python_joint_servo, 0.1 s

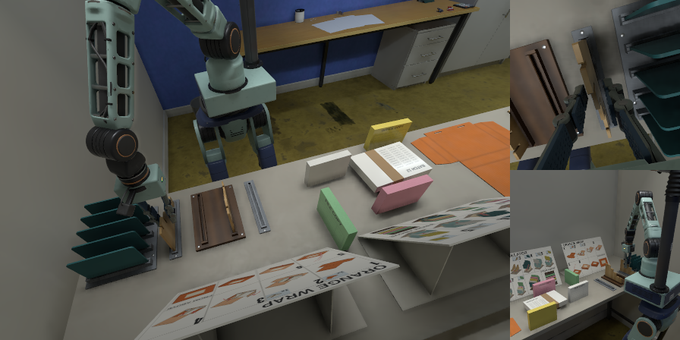R joints 40 43 1 102 -1 35 -34, 416 -320 87, 0 0 -100, -8 -100 0, 27. Torso joints 414. Base. Camera 842 -151 638, -66 17 -73, 34 94 -8
arm.servo_j([0.702, 0.743, 0.014, 1.777, -0.020, 0.617, -0.595])
arm.gripper.move(0.027)
torso.move(0.414)
base.move(0.000, 0.000, 0.000)

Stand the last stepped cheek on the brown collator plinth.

arm.gripper.move(0.000)
